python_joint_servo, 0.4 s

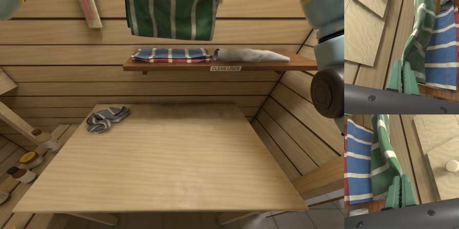R joints 130 15 -29 56 -111 84 -76, 701 -130 1310, 62 63 -46, 60 0 80, 4. L joints 136 21 -47 56 84 -76 106, 699 129 1313, 62 -63 -46, -59 1 -80, 4. Torso joints 355. Base. Head 0 42. Camera 216 0 1263, 74 0 -67, 0 -100 0
right.servo_j([2.272, 0.261, -0.514, 0.980, -1.940, 1.471, -1.322])
right.gripper.move(0.004)
left.servo_j([2.370, 0.373, -0.826, 0.985, 1.468, -1.325, 1.855])
left.gripper.move(0.004)
torso.move(0.355)
base.move(0.000, 0.000, 0.000)
head.move(-0.002, 0.732)

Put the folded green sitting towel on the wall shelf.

right.servo_j([2.296, 0.211, -0.529, 0.792, -1.945, 1.368, -1.467])
right.gripper.move(0.000)
left.servo_j([2.369, 0.301, -0.814, 0.794, 1.456, -1.260, 1.697])
left.gripper.move(0.000)
head.move(-0.004, 0.732)
